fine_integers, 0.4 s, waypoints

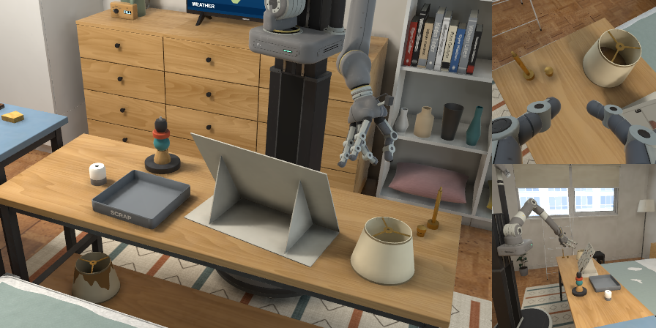R 425 591 213, 28 55 -79, 92 -38 6, 34, tips 0 -30 176, 30 125 157, 0 27 178, -30 117 163. Base. Camera 1821 1106 940, -72 -51 -47, -59 81 3
42503,59076,21329,-22364,-15302,-8157,3418,0,-3002,17619,3034,12464,15699,0,2747,17792,-3034,11733,16340,0,0,0

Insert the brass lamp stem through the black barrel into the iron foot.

38473,67591,19639,-22342,-15288,-8207,3411,0,-2996,17627,3034,12424,15733,0,2777,17852,-3034,12312,15876,10,1,-1
